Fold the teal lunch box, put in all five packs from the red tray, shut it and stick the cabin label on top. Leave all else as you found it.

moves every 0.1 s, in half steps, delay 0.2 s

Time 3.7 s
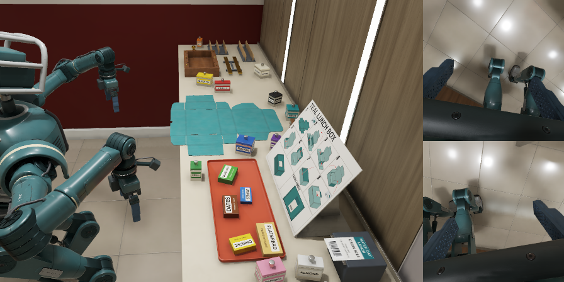C533 R446683442501600500549500413110e409640377 L400678587500600500548500412110e343656622

hold
R500496500 L500496500
R500488500e500488500 L500488500e500488500
R500476500e500472500 L500474500e500474500
R500462500e500460500 L500462500e500462500
R500454500e500458500 L500454500e502456499
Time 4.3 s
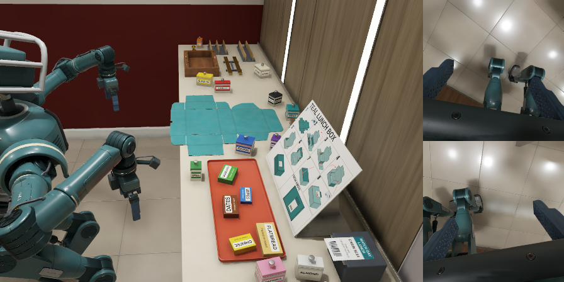C533 R446681442500600500549500413110e409639377 L400676587500600500548500412110e343655622

R500448500e503462501 L500450500e503454498
R500452500e503462501 L500452500e502456499
R500458500e502460499 L500458500e500458500
R500462500e500458500 L500462500e500460500
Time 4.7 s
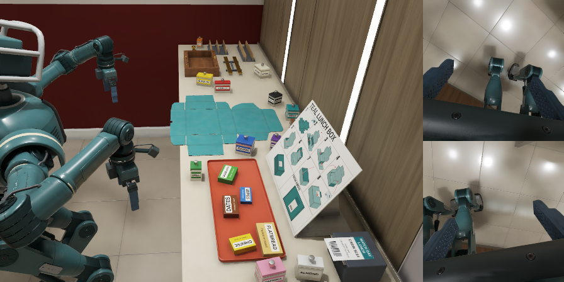C533 R446671442501600500549500413110e409631377 L400666587500600500548500412110e344646622

R500460500e500458500 L500460500e500460500
R500460500e500458500 L500458500e500458500
R500456500e500458500 L500456500e500456500
R500458500e500458500 L500458500e500458500
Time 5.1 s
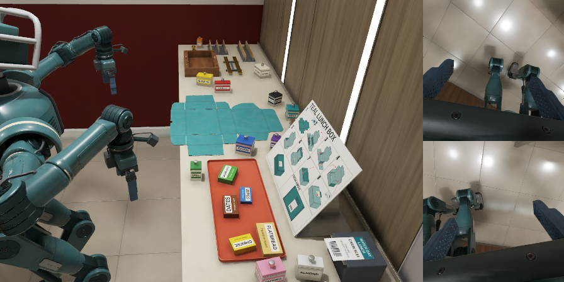C533 R446662442500600500549500413110e409622377 L400657587500600500548500412110e344637622

R500458500e500458500 L500458500e500458500
R500458500e500458500 L500460500e500458500
R500460500e500458500 L500460500e500458500
R500460500e500456500 L500460500e498458501
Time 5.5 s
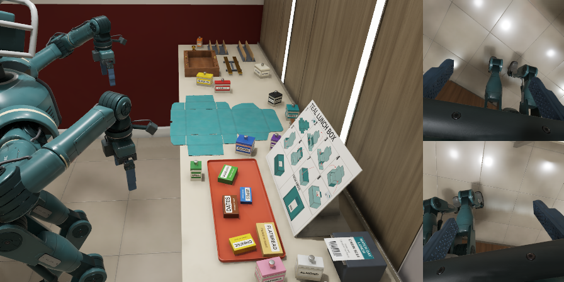C533 R446653442501600500549500413110e409613377 L400648587500600500548500412110e344627622

R500464500e497454499 L500464500e498460501
R500474500e497460499 L500474500e497468502
Re498478501
R500498500 L500498500
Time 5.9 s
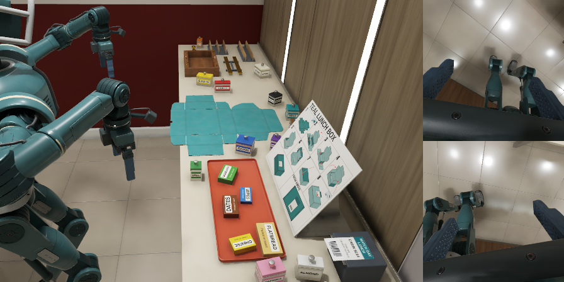C533 R446644442500600500549500413110e409603377 L400639587500600500548500412110e344618622

hold
hold
R500498500
hold
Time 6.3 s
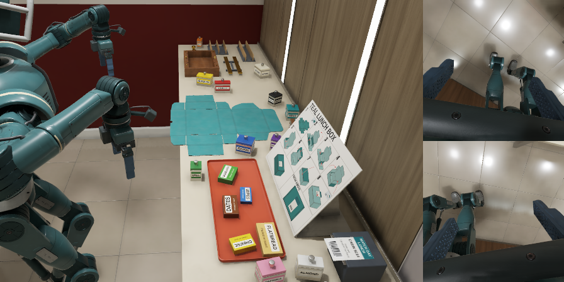C533 R446644442500600500549500413110e409600377 L400639587500600500548500412110e343616622

B501501499
B502503498
B504507496
B506510494
B508513492
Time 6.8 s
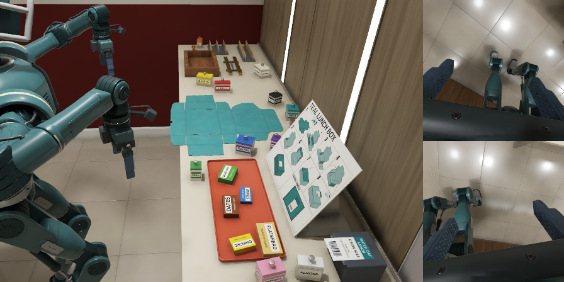C533 R446644442501600500548500412110e408600378 L400639587500600500548500412110e344616623

B509516491
B511520489
B513522487
B515524485
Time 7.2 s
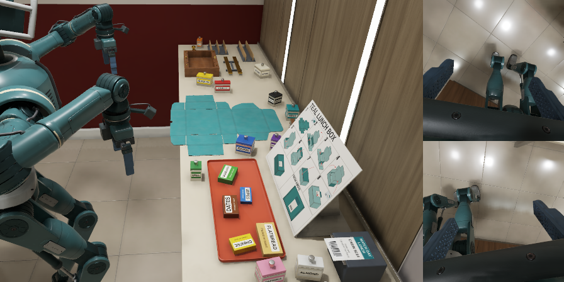C533 R445644446500600500546500411110e406600383 L402639592500600500546500411110e347616629

B516526484
B518529482
B519531481
B520533480
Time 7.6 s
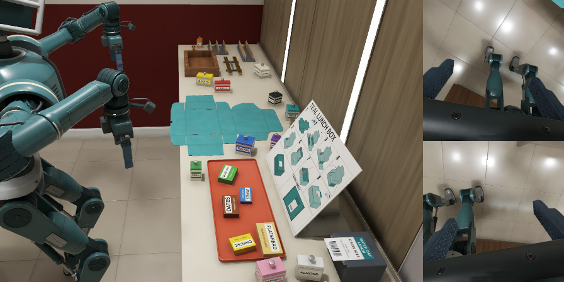C533 R443644454501600500542500409110e402600392 L407639601500600500542500409110e354616641

B521535479
B522535479
B522536478
B523538477
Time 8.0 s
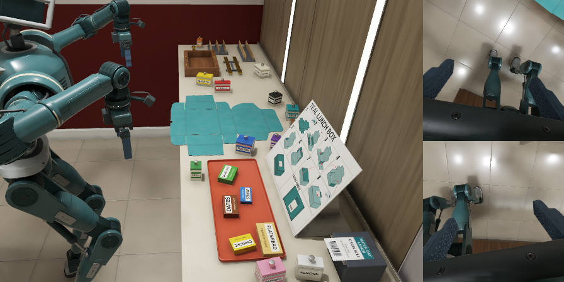C533 R442644465501600500537500407110e397600405 L415639614500600500536500407110e364616657

B524539476
B524539477
B524539477
B523538477
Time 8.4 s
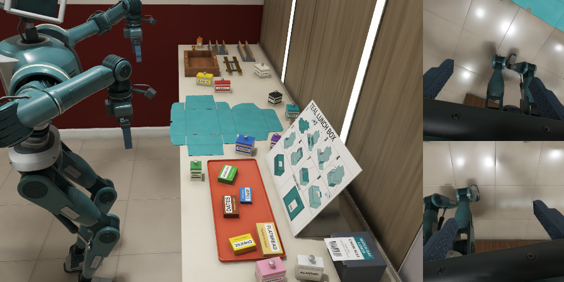C533 R441644477501600500530500405110e392600421 L424639628500600500530500405110e376616674

B523538476
B523537477
B522536478
B522535479
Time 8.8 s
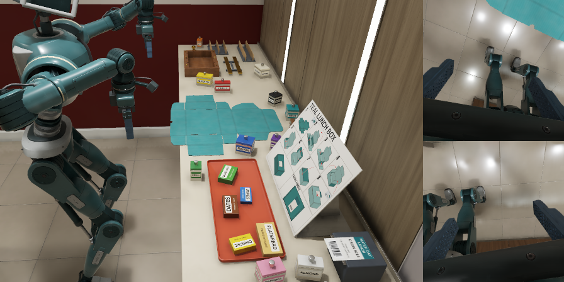C533 R441644488501600500524500403110e388600437 L434639640500600500524500403110e390616691

B521534479
B519532481
B518530482
B517527483
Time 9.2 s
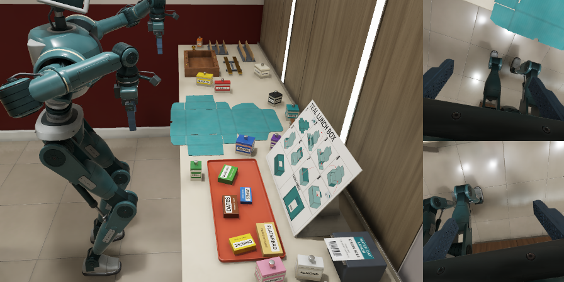C533 R442644501501600500517500401110e385600452 L446639653500600500517500401110e405616705

B516526484
B514523486
B512521488
B510517490
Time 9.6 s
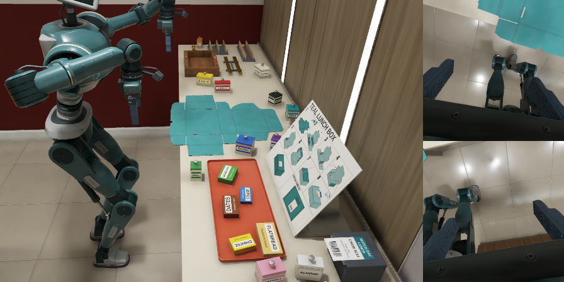C533 R443644510501600500512500401110e384600465 L455639662500600500511500401110e416616716

B509514491
B507511493
B505509495
B503506497
